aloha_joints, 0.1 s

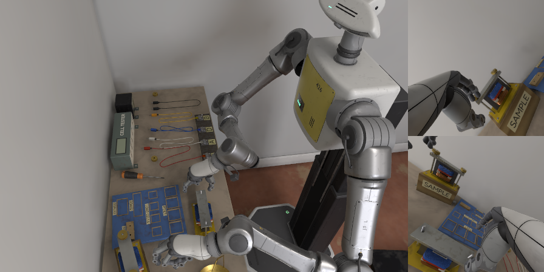R joints 43 11 -74 109 1 -104 88, 521 87 147, 9 0 -100, 99 -5 9, 52, tips 11 5 134, 16 99 135, 6 47 81, -11 43 71. L joints 6 42 -15 117 4 -47 29, 643 376 223, 53 12 -84, -84 20 -50, 39, tips 14 -23 134, 26 -78 136, 7 -78 135, -11 -43 71. Torso joints 917. Base. Camera 590 752 1109, -10 -70 -71, -99 14 0
[0.099, 0.737, -0.268, 2.046, 0.070, -0.824, 0.501, 0.37, 0.014, -0.023, 0.134, 0.026, -0.078, 0.136, 0.007, -0.078, 0.135, -0.011, -0.043, 0.071, 0.756, 0.199, -1.292, 1.897, 0.025, -1.807, 1.543, 0.50, 0.011, 0.005, 0.134, 0.016, 0.099, 0.135, 0.006, 0.047, 0.081, -0.011, 0.043, 0.071, 0.917, 0.000, 0.000, 0.000]

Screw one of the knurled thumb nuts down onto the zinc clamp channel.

[0.099, 0.739, -0.267, 2.048, 0.072, -0.825, 0.501, 0.37, 0.014, -0.023, 0.134, 0.026, -0.078, 0.136, 0.007, -0.078, 0.135, -0.011, -0.043, 0.071, 0.712, 0.325, -1.300, 1.988, -0.057, -1.786, 1.569, 0.37, 0.013, 0.015, 0.134, 0.016, 0.089, 0.135, 0.007, 0.047, 0.081, -0.011, 0.043, 0.071, 0.916, 0.000, 0.000, 0.000]
